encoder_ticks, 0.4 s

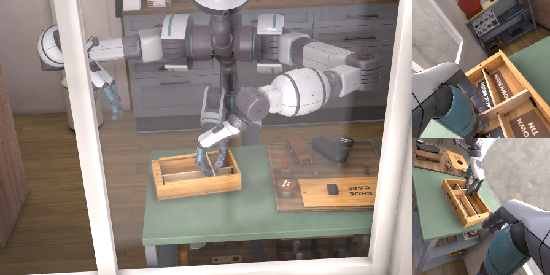R joints 120 72 -59 109 107 -79 -15, 661 -330 206, 0 0 -100, 58 82 0, 119, tips 21 -14 152, 30 130 154, 6 130 155. L joints 132 43 -94 100 103 -49 -15, 778 40 61, 4 -6 -100, -38 92 -7, 0, tips 22 -46 153, 30 -65 155, 6 -67 154. Torso joints 285. Camera 2318 293 1002, -87 -15 -47, -15 99 -4
3412,2868,1376,3291,3268,1154,1875,119,21,-14,152,30,130,154,6,130,155,3546,2542,979,3182,3222,1489,1873,0,22,-46,153,30,-65,155,6,-67,154,285

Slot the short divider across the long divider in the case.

3413,2868,1376,3291,3268,1153,1875,119,21,-14,152,30,130,154,6,130,155,3545,2542,967,3183,3221,1501,1871,0,23,-59,148,30,-56,151,6,-63,152,285
